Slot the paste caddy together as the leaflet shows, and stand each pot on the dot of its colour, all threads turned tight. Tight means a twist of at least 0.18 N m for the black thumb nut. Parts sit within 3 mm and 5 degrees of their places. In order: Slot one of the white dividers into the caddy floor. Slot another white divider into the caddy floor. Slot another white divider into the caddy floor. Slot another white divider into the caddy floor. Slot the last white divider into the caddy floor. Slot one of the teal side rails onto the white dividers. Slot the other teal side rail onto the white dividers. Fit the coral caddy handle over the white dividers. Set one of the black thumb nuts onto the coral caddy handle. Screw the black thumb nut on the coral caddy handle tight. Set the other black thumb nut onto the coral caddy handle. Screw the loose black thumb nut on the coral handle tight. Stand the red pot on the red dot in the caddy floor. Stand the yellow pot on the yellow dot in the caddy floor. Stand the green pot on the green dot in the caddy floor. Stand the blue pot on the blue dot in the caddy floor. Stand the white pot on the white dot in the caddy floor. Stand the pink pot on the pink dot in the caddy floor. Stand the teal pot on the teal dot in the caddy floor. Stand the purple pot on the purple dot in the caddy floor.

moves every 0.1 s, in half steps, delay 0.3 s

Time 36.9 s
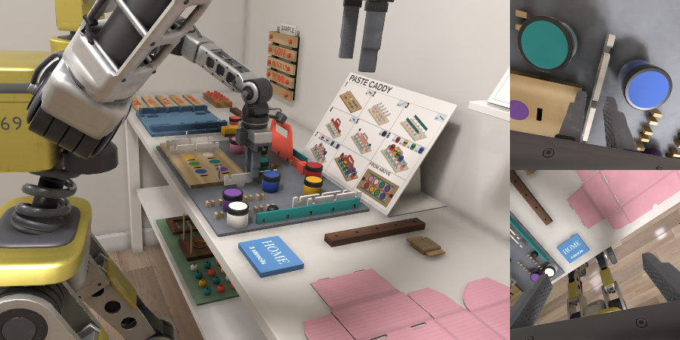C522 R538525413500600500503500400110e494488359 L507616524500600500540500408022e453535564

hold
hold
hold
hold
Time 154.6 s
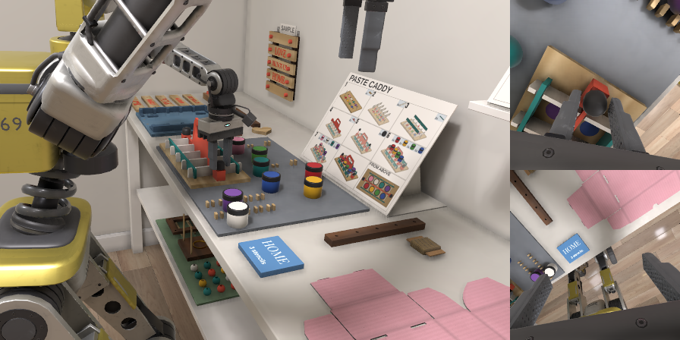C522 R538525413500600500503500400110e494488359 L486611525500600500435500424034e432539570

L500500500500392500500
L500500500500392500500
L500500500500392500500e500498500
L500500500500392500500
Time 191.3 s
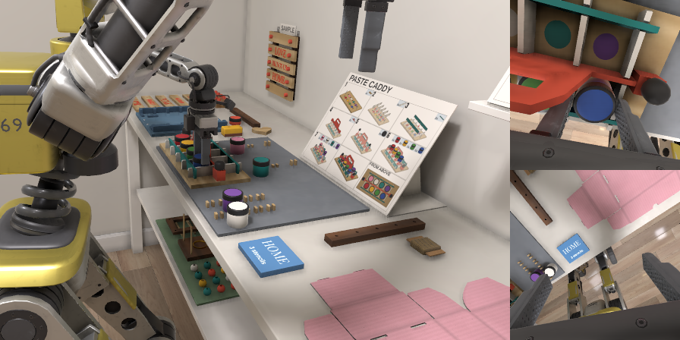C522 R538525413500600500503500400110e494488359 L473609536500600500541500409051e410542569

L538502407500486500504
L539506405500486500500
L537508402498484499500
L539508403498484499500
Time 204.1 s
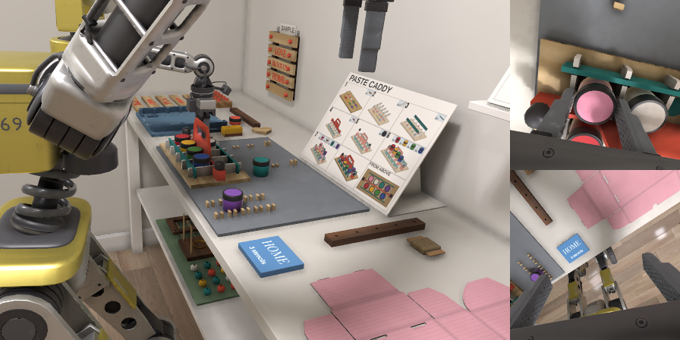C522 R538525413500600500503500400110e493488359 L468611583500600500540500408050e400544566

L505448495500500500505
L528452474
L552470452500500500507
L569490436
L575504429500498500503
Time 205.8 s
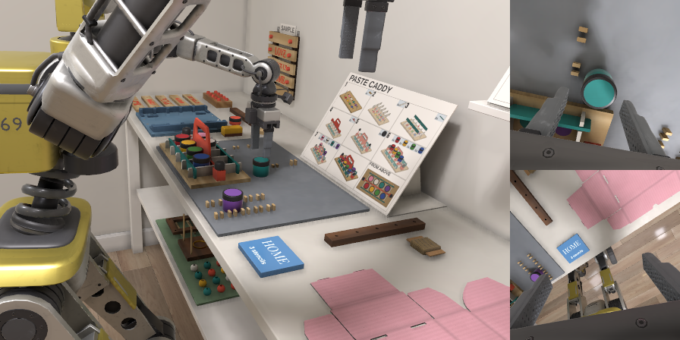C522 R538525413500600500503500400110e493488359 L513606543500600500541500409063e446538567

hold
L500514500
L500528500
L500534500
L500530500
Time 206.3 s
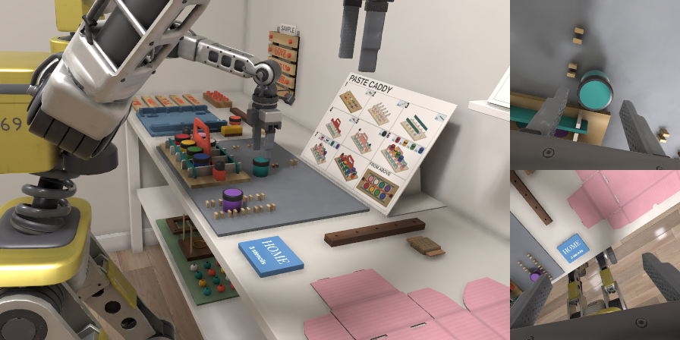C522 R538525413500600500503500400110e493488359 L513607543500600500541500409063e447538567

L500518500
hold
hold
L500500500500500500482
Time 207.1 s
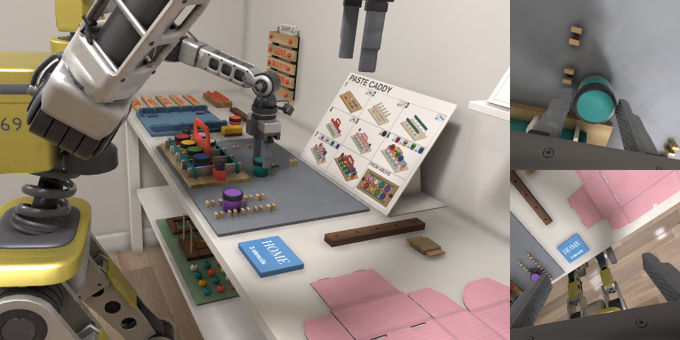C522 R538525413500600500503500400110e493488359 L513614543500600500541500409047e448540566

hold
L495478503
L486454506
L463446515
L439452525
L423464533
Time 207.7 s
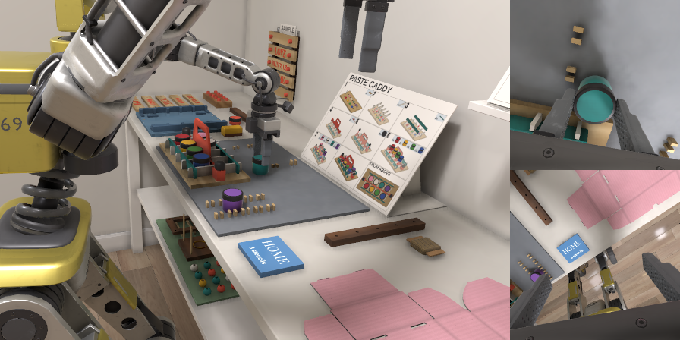C522 R538525413500600500503500400110e493488359 L513611543500600500541500409047e447540567

L418474536
L418490536
L420502534
L432508529
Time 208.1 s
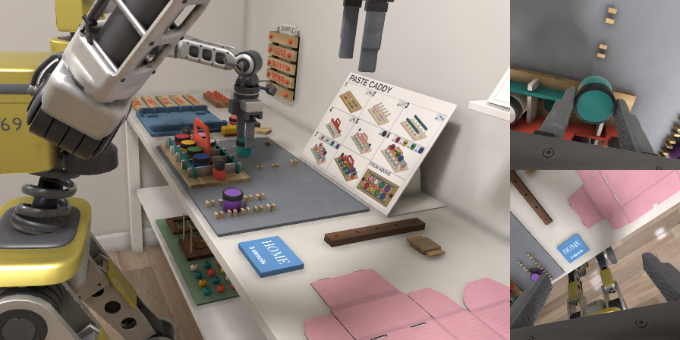C522 R538525413500600500503500400110e493488359 L501602548501600500541500409047e433538570

L451506520
L475506510
L493504504
hold
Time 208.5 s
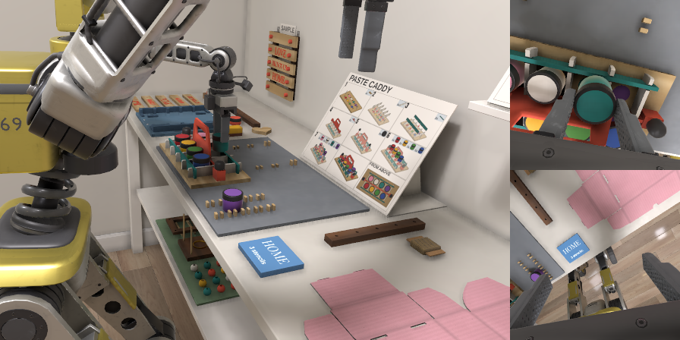C522 R538525413500600500503500400110e493488359 L483602555501600500541500409047e414541569

hold
L500500500
hold
L500502500
L499506498
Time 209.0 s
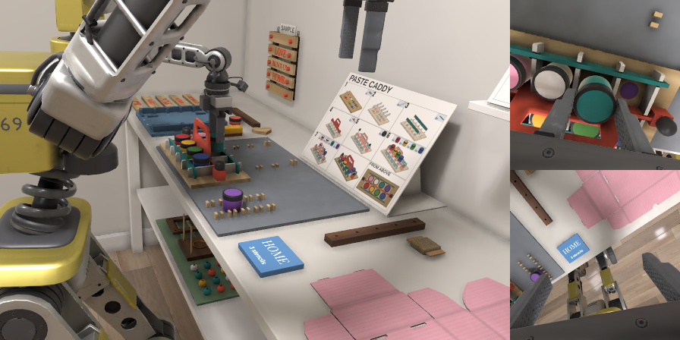C522 R538525413500600500503500400110e493488359 L481602556500600500541500409047e410542569

L495510496
L497516497
L498520499
L500524500
L500526500
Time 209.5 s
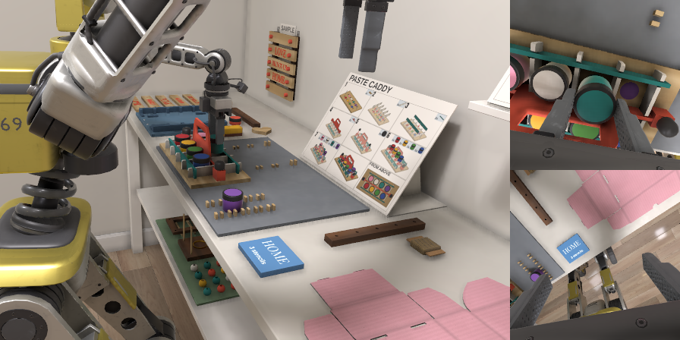C522 R538525413500600500503500400110e493488359 L481603556500600500541500409047e410542569

L500522500
L500518500500500500503
L500510500
hold
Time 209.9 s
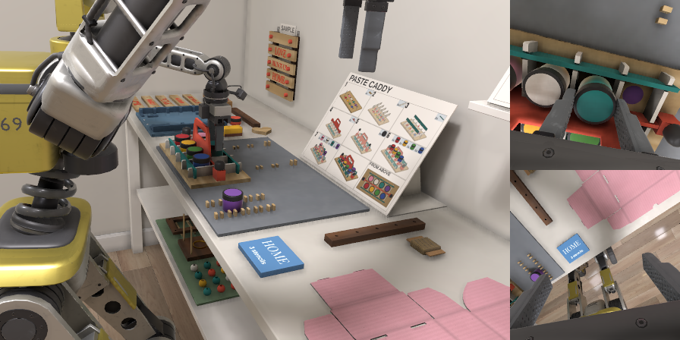C522 R538525413500600500503500400110e493488359 L480609556500600500541500409047e410542569

hold
L500474500
L502450494500500500504
L513450466
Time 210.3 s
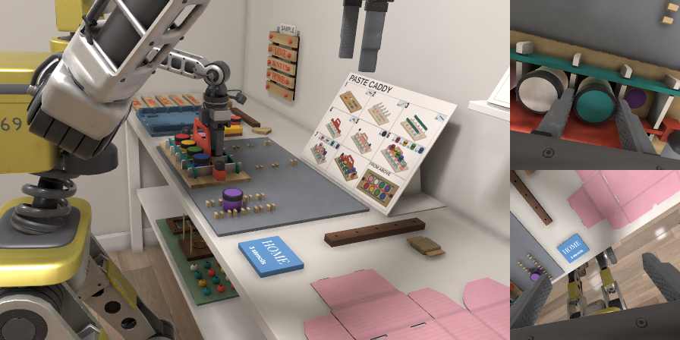C522 R538525413500600500503500400110e493488359 L480611556500600500541500409050e411542569

L528468435500500500504
L536488414
Re500500500 L538502407498500499504e579484505
L535508402
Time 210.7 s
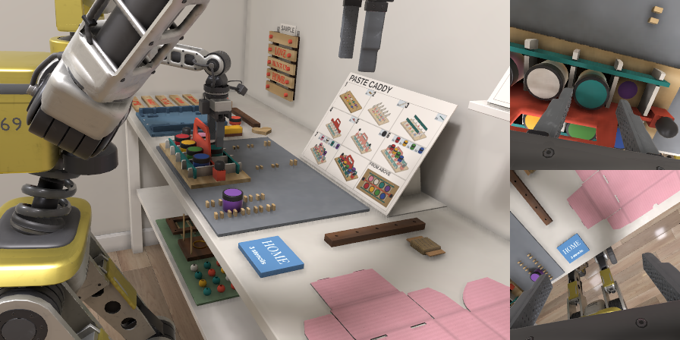C522 R538525413500600500503500400110e493488359 L481604553501600500541500409054e411542569

L533506403500500500500
L526510399
L522508398
L516508397e597488473
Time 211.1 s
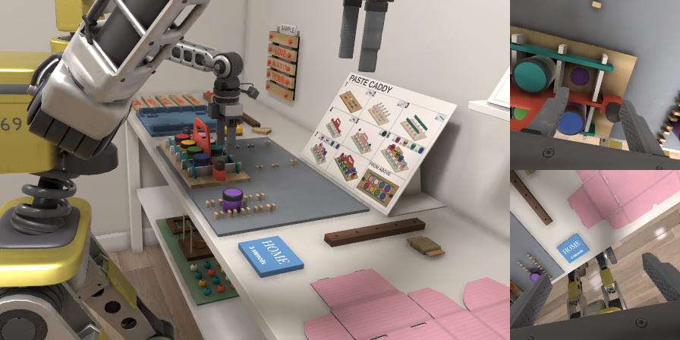C522 R538525413500600500503500400110e493488359 L489602536501600500541500409062e428539570

L512508397498500499503
L507508400
L504508404
L503506420
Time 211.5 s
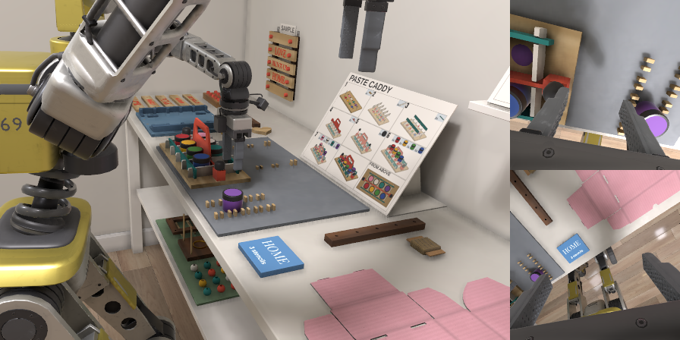C522 R538525413500600500503500400110e493488359 L494604514500600500541500409062e449536566

L503504443
L502504469
L501504490500500500500
hold
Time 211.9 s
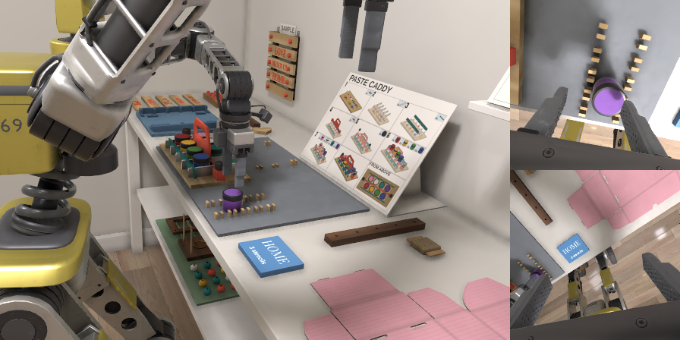C522 R538525413500600500503500400110e493488359 L495606491500600500540500409065e468536556

hold
hold
L500514500
L500528500
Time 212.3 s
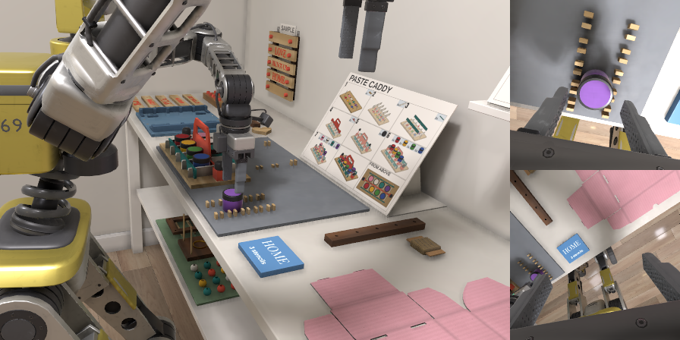C522 R538525413500600500503500400110e493488359 L496607487500600500541500409065e472537553

L500534500e505512497
L500530500e505508497
L500518500
hold
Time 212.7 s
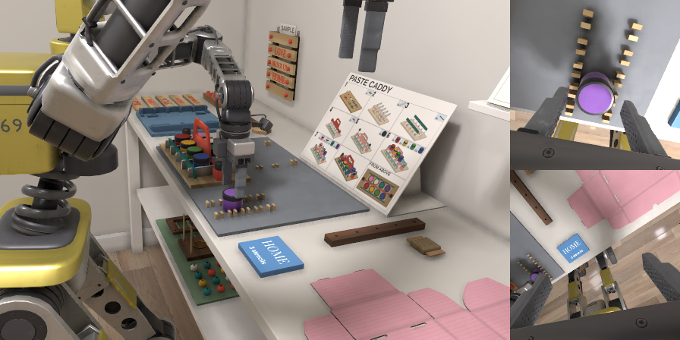C522 R538525413500600500503500400110e493488359 L496611487500600500541500409065e472539553

hold
L500500500500500500480
hold
hold
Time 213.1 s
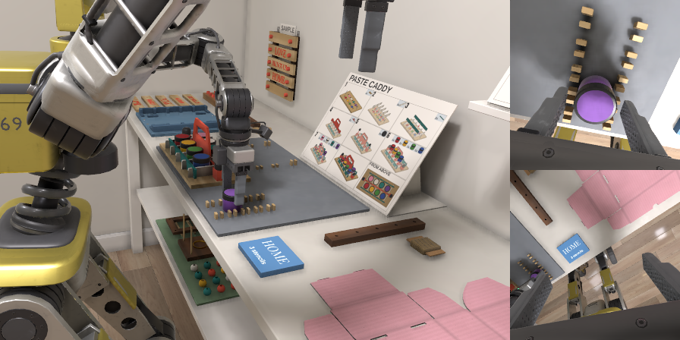C522 R538525413500600500503500400110e493488359 L496614487500600500540500409065e473540553

hold
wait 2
L500472500
L500446506
L495438534
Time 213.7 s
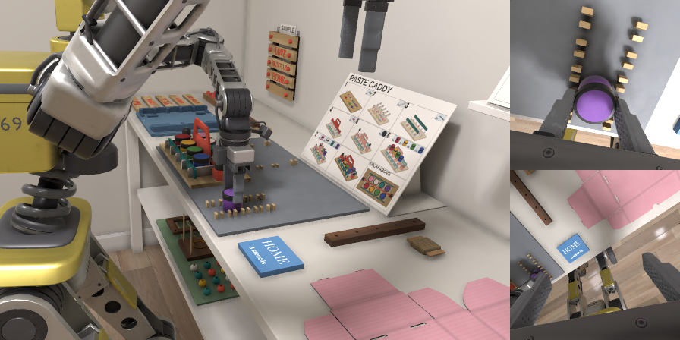C522 R538525413500600500503500400110e493488359 L496614487500600500540500409047e473540553

L488444565
L486454588
L486466598
L484478603
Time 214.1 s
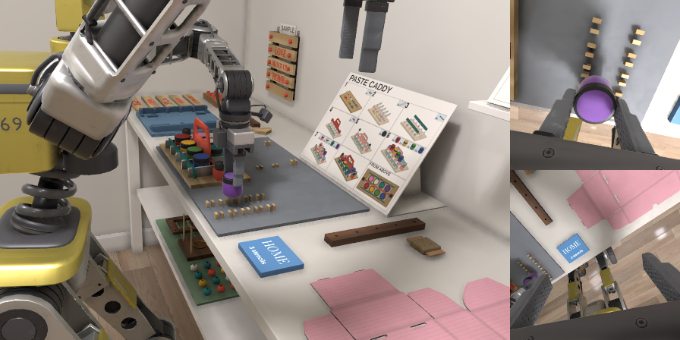C522 R538525412500600500503500400110e493488359 L495604492500600500540500409047e469536555

L484484603
L484490603
L484498605
L484504603
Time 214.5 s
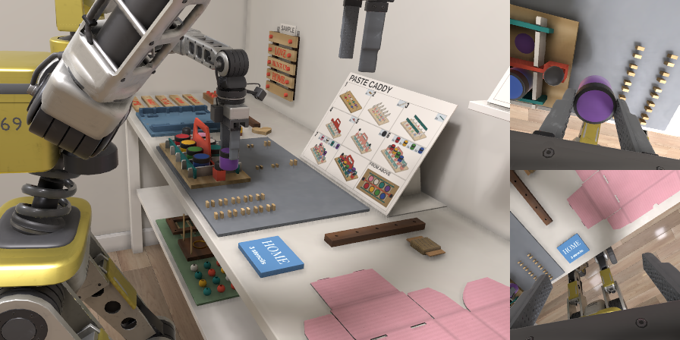C522 R538525413500600500503500400110e493488359 L492597513500600500540500409047e447535566

L486508596
L490522566
L495536532
L499528510
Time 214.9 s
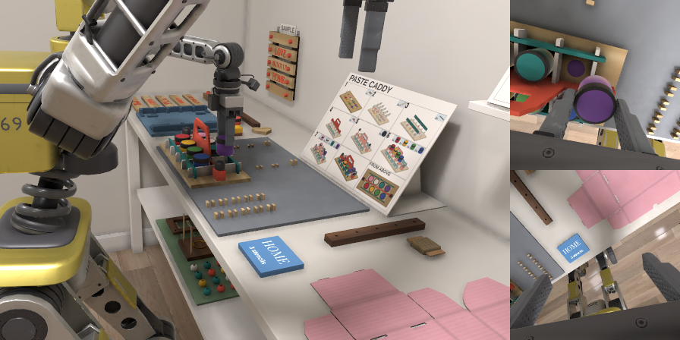C522 R538525413500600500503500400110e493488359 L488597536500600500541500409047e426538570

L499512502
hold
hold
hold
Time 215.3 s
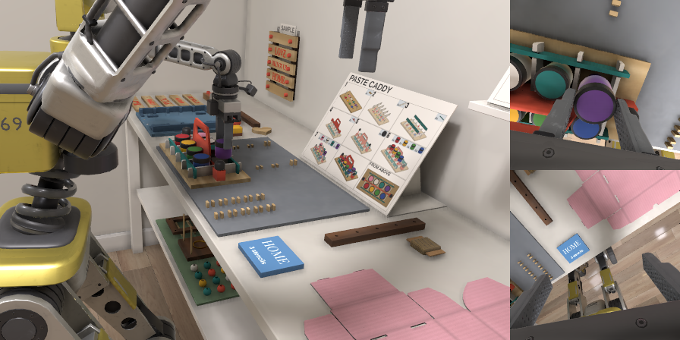C522 R538525413500600500503500400110e493488359 L487602542500600500540500409047e421540570

L499506498
L497514497
L497520497
L499522498
L500524500
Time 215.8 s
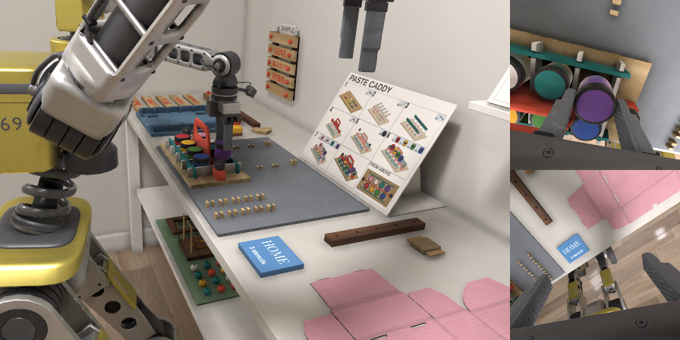C522 R538525413500600500503500400110e493488359 L487603542500600500540500409047e421540570

L500524500
L500522500
L500518500500500500503
L500510500
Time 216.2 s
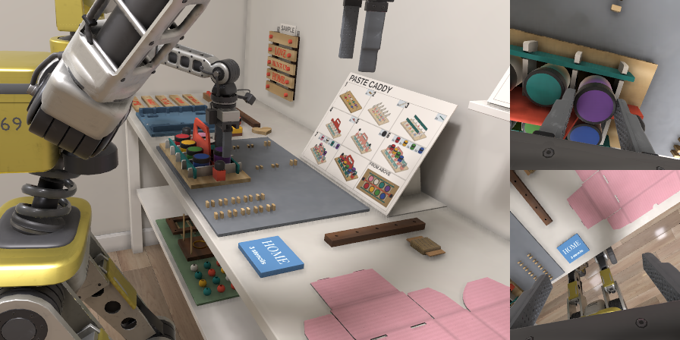C522 R538525413500600500503500400110e493488359 L486608542500600500540500409047e421541570

hold
hold
hold
hold
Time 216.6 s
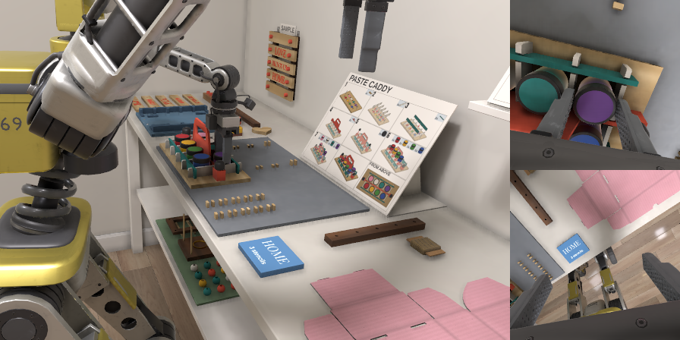C522 R538525413500600500503500400110e493488359 L487611542500600500540500409050e422541570

L500476500
L500452500
L500430500
L499418502500500500506
L496412507
L491414516500500500521
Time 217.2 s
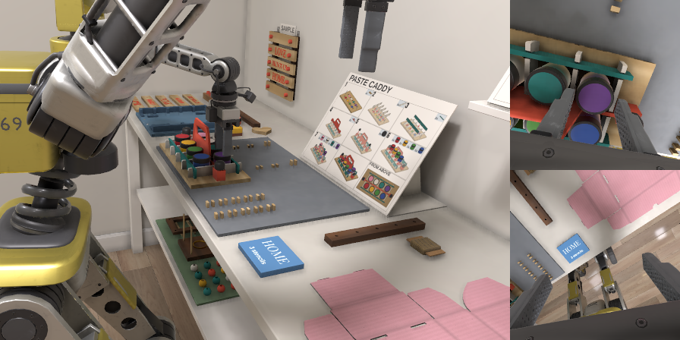C522 R538525413500600500503500400110e493488359 L486605542500600500540500409050e421541570

L483432539
L476454556499500502513
L476474556
L480486544
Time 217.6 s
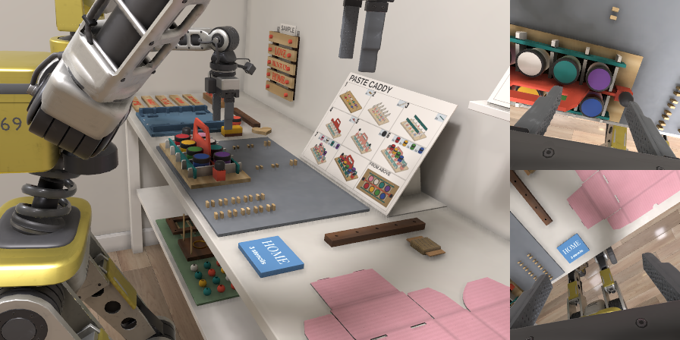C522 R538525413500600500503500400110e493488359 L485586545501600500540500408077e418539570

L489494526
hold
hold
hold
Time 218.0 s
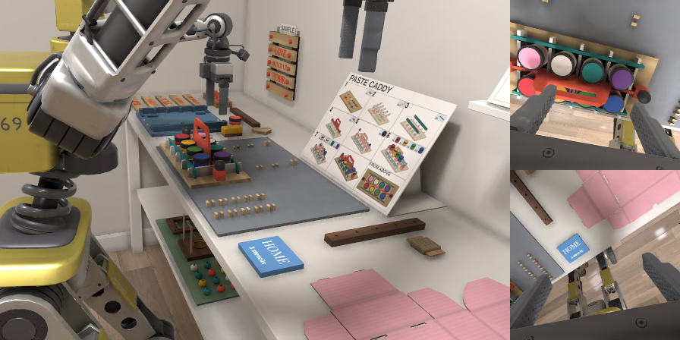C522 R538525413500600500503500400110e493488359 L480581555500600500540500409090e411540569

hold
hold
hold
hold
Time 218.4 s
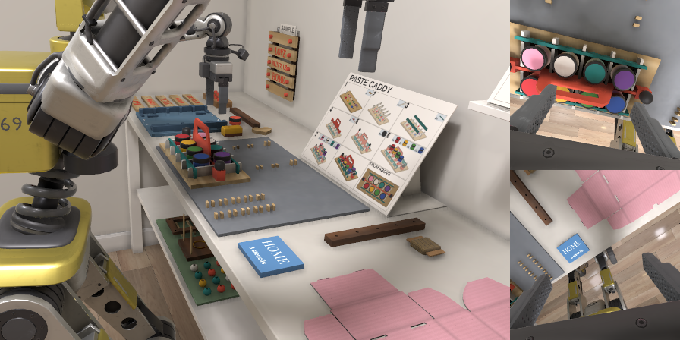C522 R538525413500600500503500400110e493488359 L480581556500600500540500409090e411540569

hold
hold
hold
hold
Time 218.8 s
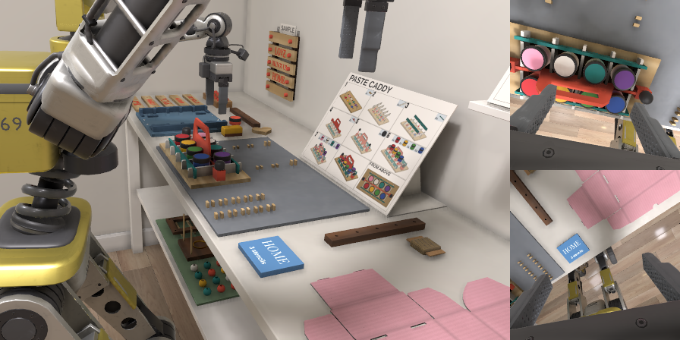C522 R538525413500600500503500400110e493488359 L480581556500600500540500409090e411540569

done
